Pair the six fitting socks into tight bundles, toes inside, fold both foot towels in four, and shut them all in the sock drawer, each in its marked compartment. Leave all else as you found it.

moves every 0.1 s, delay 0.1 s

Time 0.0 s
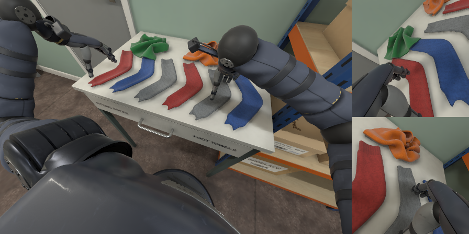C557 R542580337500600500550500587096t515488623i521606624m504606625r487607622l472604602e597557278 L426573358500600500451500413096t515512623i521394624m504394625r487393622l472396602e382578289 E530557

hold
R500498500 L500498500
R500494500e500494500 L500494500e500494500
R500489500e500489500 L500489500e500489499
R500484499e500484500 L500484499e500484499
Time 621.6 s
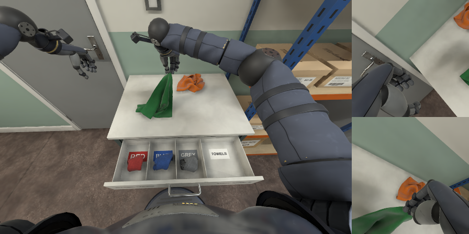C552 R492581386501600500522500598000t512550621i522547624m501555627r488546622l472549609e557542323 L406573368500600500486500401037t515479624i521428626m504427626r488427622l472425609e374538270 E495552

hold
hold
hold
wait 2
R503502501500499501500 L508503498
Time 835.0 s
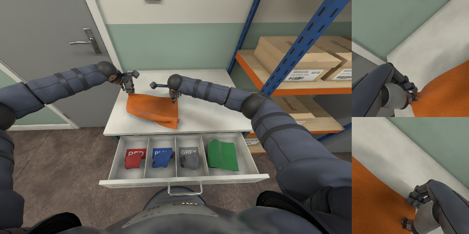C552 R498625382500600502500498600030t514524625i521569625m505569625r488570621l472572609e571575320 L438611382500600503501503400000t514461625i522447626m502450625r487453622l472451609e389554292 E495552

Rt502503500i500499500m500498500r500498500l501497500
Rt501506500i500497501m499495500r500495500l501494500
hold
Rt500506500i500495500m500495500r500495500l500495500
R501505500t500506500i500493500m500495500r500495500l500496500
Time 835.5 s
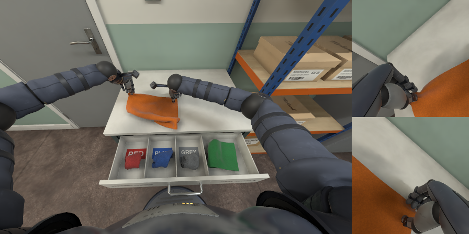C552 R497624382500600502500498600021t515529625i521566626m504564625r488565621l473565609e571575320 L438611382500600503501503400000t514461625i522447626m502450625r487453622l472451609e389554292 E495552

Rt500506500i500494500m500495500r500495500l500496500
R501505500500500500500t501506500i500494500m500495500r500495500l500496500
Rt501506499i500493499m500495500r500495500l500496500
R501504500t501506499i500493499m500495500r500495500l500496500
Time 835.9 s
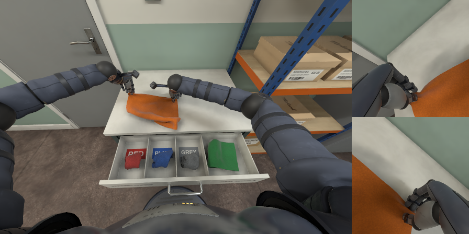C552 R497624381500600502500498600007t515535625i521558626m504557625r488558622l472560609e571575320 L438611382500600503501503400000t514461625i522447626m502450625r487453622l472451609e389554292 E495552

Rt500506500i500494500m500495500r500495500l500495500
Ri500495500m500495500r500495500l500495500
R501505500t500501499i500493499m500494500r500495500l500495500
Ri500492498m500494500r500495500l500495500
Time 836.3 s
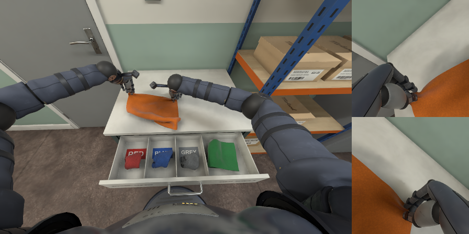C552 R497624381500600503500497600002t515536626i522554626m504552626r488552622l472554609e571575320 L438611382500600503501503400000t514461625i522447626m502450625r487453622l472451609e389554292 E495552

R501505500t501509498i499495499m500498499r500495500l500495500
Rt502525492i498490496m501496497
Rt504537484i498483492m501493495
Rt506542479i498479490m501490494
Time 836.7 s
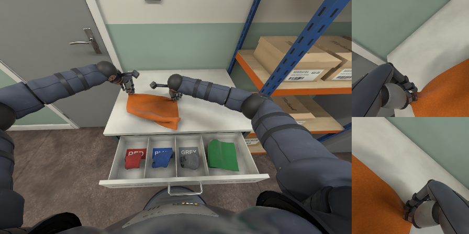C552 R497624381500600503500497600000t514536625i520551626m504551626r488547622l472549609e571575320 L438611382500600503501503400000t514461625i522447626m502450625r487453622l472451609e389554292 E495552

hold
Rt507542479
R501504499m500489494
Ri498477489
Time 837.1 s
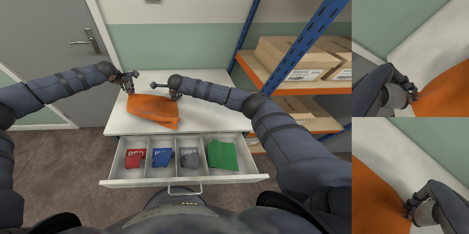C552 R497624381500600503500497600000t514539625i521553627m504551626r488547622l472549609e571575320 L438611382500600503501503400000t514461625i522447626m502450625r487453622l472451609e389554292 E495552

R501505499
Rt506540479
hold
hold
R501505499
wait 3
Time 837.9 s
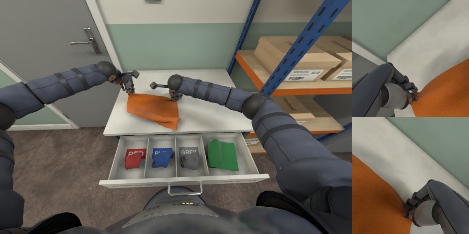C552 R498624381500600503500497600000t514539625i521554627m501551625r488547622l472549609e571576320 L438611382500600503501503400000t514461625i522447626m502450625r487453622l472451609e389554292 E495552

R501506499
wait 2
R501500499 L500498500
R501495499 L501496499
R501490499 L501494499
R501485499 L501492498
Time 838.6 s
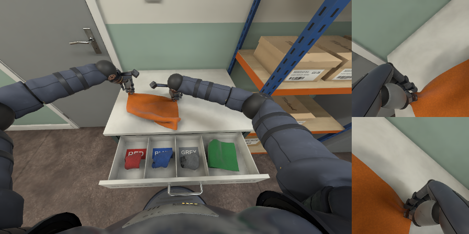C552 R498622380500600502500498600000t514539625i521554627m501551625r488547622l472549609e572575319 L438609381500600503501503400000t514461625i522447626m502450625r487453622l472451609e389554291 E495552

R501483499 L501491498e498493499
R502483499 L501491498e498494499
R502483500e502495501 L501492497500501500500e498495498
R502483500e503490502 L501492497
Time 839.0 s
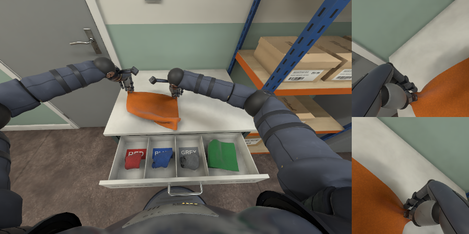C552 R498615380500600502500498600000t514539625i521554627m501551625r488547622l472549609e572572320 L439606380500600503500503400000t514461625i522447626m502450625r487453622l472451609e388552291 E495552

R502482499e503489502 L501489497
R502481498501499500500e504491501 L501488497
R501481497 L501489496
R502481498 L501488496
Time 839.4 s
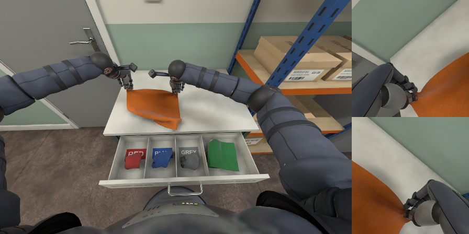C552 R499607379500600503499497600000t514539625i521554627m501551625r488547622l472549609e574567321 L439601379500600503500503400000t514461625i522447626m502450625r487453622l472451609e388549290 E495552

R501481498 L501487496
R502482497 L501487495
R502483496 L501487495
R502482497 L501487495
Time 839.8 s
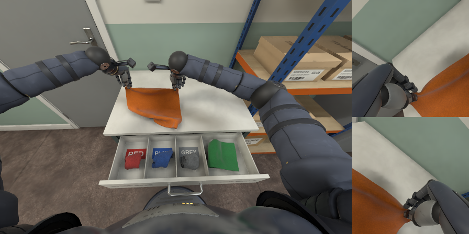C552 R500599378500600503499497600000t514539625i521554627m501551625r488547622l472549609e575564321 L440595377500600503500503400000t514461625i522447626m502450625r487453622l472451609e387547289 E495552

R502483497 L501487495
R502484496 L501488495
R502485496 L501488496
R502485496 L501488496
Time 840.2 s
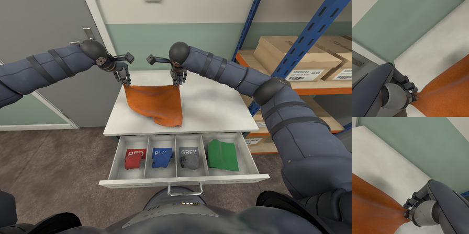C552 R501591377500600503499497600000t514539625i521554627m501551625r488547622l472549609e575561322 L440589375500600503500503400000t514461625i522447626m502450625r487453622l472451609e386545288 E495552

R502487496 L501488496
R501489496e500490501 L500490496
R501493498 L500494497
hold
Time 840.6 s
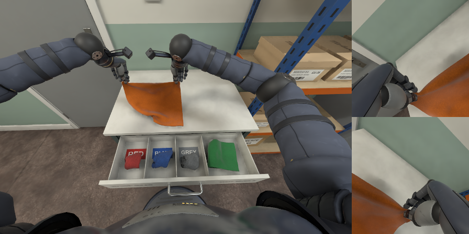C552 R501587375500600503499497600000t514539625i521554627m501551625r488547622l472549609e576558322 L440586373500600503500503400000t514461625i522447626m502450625r487453622l472451609e386544287 E495552

R500500500
hold
hold
R500494498 L500494498
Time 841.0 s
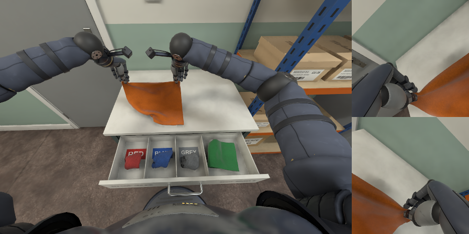C552 R501587375500600503499497600000t514539625i521554627m501551625r488547622l472549609e576558322 L440586373500600503500503400000t514461625i522447626m502450625r487453622l472451609e386543287 E495552

R501487496 L501488495e499493498
R501484494 L501485494e498490496
R501483493 L501485493
R501482494 L501483493
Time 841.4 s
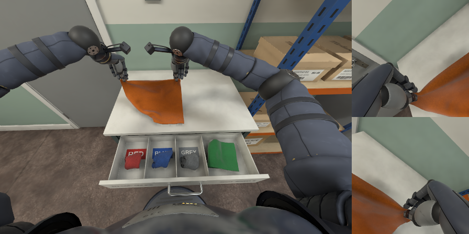C552 R502581373500600503499497600000t514539625i521554627m501551625r488547622l472549609e576555322 L440580371500600503500503400000t514461625i522447626m502450625r487453622l472451609e385540286 E495552

R501481494 L501482494
R501480494 L501481494
R501479494 L501480494
R501478494500501500500 L501480493
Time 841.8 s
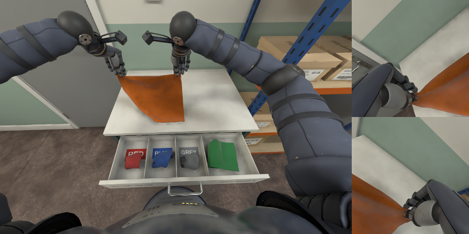C552 R502572371500600503499497600000t514539625i521554627m501551625r488547622l472549609e576551322 L441572368500600503500503400000t514461625i522447626m502450625r487453622l472451609e385537285 E495552

R501478494 L501479493
R501478494 L501479494
R502478494 L502478494500499500500
R502479494 L502479495
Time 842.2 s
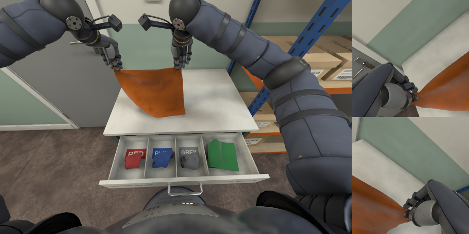C552 R503563368500600503500497600000t514539625i521554627m501551625r488547622l472549609e575546322 L441563365500600503501503400000t514461625i522447626m502450625r487453622l472451609e385534284 E495552

R501479495 L501479495e501489497
R501479496 L501480495e502487497
R501480496e499484498 L501480495
R501481495e500481497 L501481496
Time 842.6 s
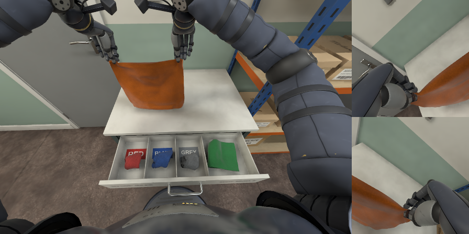C552 R503553366500600503500497600000t514539625i521554627m501551625r488547622l472549609e574540321 L442554363500600503501503400000t514461625i522447626m502450625r487453622l472451609e386529283 E495552

R501482496e501479496 L501482497
R501484497e502483496 L501483497
R501485498 L501485497
R501491498 L501492498
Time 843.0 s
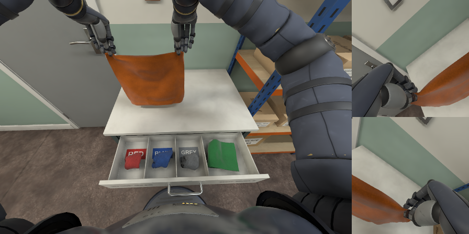C552 R503546365500600503500497600000t514539625i521554627m501551625r488547622l472549609e575533320 L442546362500600503501503400000t514461625i522447626m502450625r487453622l472451609e387526283 E495552

hold
L500499500
hold
R500500500
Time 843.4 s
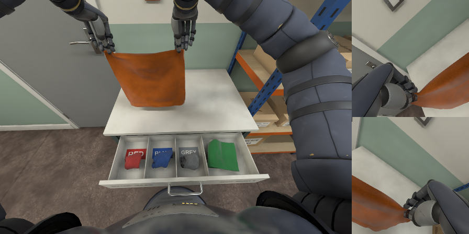C552 R504546364500600503500497600000t514539625i521554627m501551625r488547622l472549609e575533320 L442546362500600503501503400000t514461625i522447626m502450625r487453622l472451609e387525283 E495552

hold
L500500500
hold
hold
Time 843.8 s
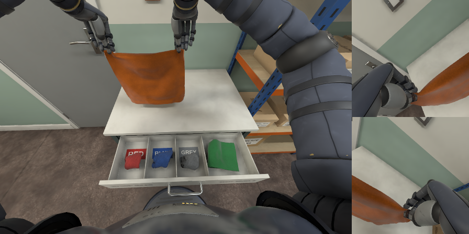C552 R503546364500600503500497600000t514539625i521554627m501551625r488547622l472549609e575533320 L442546362500600503501503400000t514461625i522447626m502450625r487453622l472451609e387525283 E495552

hold
hold
hold
hold
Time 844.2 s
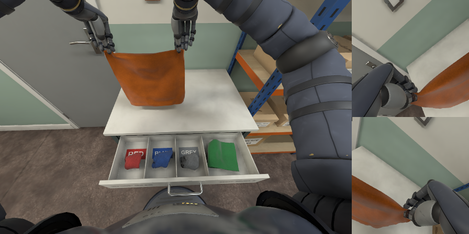C552 R503546364500600503500497600000t514539625i521554627m501551625r488547622l472549609e575533320 L442546362500600503501503400000t514461625i522447626m502450625r487453622l472451609e387525283 E495552

hold
hold
hold
hold
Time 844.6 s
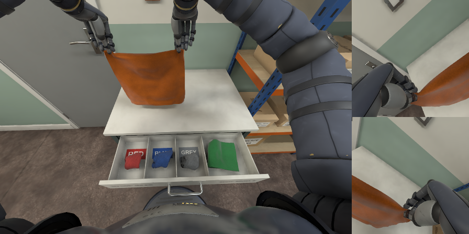C552 R503546364500600503500497600000t514539625i521554627m501551625r488547622l472549609e575533320 L442546362500600503501503400000t514461625i522447626m502450625r487453622l472451609e387525283 E495552

hold
hold
hold
hold
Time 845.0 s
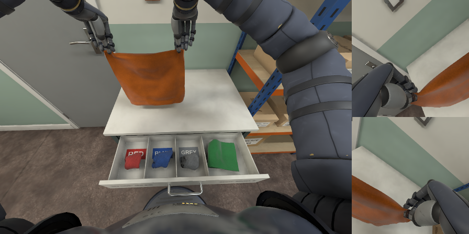C552 R503546364500600503500497600000t514539625i521554627m501551625r488547622l472549609e575533320 L442546362500600503501503400000t514461625i522447626m502450625r487453622l472451609e387525283 E495552

hold
hold
hold
hold
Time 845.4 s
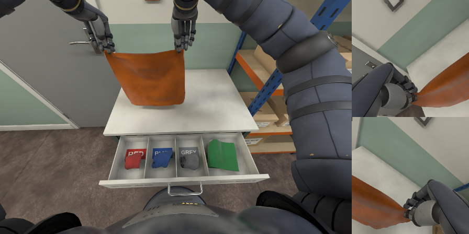C552 R503546364500600503500497600000t514539625i521554627m501551625r488547622l472549609e575533320 L442546362500600503501503400000t514461625i522447626m502450625r487453622l472451609e387525283 E495552

hold
hold
hold
hold
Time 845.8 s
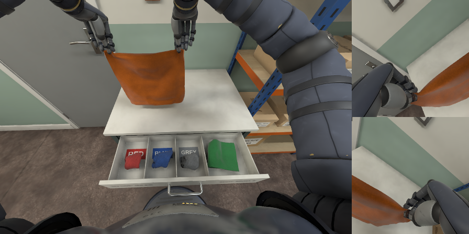C552 R503546364500600503500497600000t514539625i521554627m501551625r488547622l472549609e575533320 L442546362500600503501503400000t514461625i522447626m502450625r487453622l472451609e387525283 E495552

hold
hold
hold
hold
